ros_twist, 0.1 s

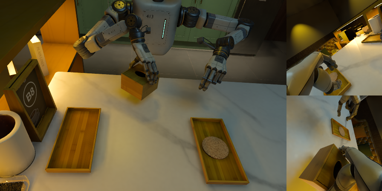R 386 -67 119, 19 -23 -95, 63 77 -6, 96, tips 14 -14 120, 21 118 115, 4 116 119, -12 115 116, -28 110 98. L 476 181 146, 40 -30 -86, -82 30 -49, 34, tips 15 -22 124, 23 -71 125, 6 -72 125, -10 -40 66, -21 -39 60. Camera 1107 -116 628, -75 7 -65, 2 100 9

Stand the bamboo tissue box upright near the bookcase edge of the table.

right_twist: {linear: {x: -0.060, y: -0.163, z: 0.080}, angular: {x: 0.01, y: -0.02, z: -0.45}}
right_gripper: {position: 0.096}
right_thumb: {thumb_x: 0.000, thumb_y: 0.000, thumb_z: 0.000}
right_index: {index_x: 0.000, index_y: 0.000, index_z: 0.000}
right_middle: {middle_x: 0.000, middle_y: 0.000, middle_z: 0.000}
right_ring: {ring_x: 0.000, ring_y: 0.000, ring_z: 0.000}
right_little: {little_x: 0.000, little_y: 0.000, little_z: 0.000}
left_twist: {linear: {x: 0.000, y: 0.000, z: 0.000}, angular: {x: 0.00, y: 0.00, z: 0.00}}
left_gripper: {position: 0.035}
left_thumb: {thumb_x: 0.000, thumb_y: 0.000, thumb_z: 0.000}
left_index: {index_x: 0.000, index_y: 0.000, index_z: 0.000}
left_middle: {middle_x: 0.000, middle_y: 0.000, middle_z: 0.000}
left_ring: {ring_x: 0.000, ring_y: 0.000, ring_z: 0.000}
left_little: {little_x: 0.000, little_y: 0.000, little_z: 0.000}
